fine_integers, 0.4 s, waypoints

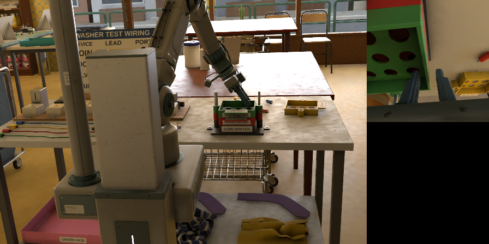R 590 -253 88, -2 -54 -84, 100 -3 0, 25. Camera -1064 -281 560, 94 16 -31, 15 -99 -6
58983,-25314,8763,19318,18722,-5680,2545

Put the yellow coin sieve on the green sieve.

58983,-25317,9963,19413,18848,-5641,2637
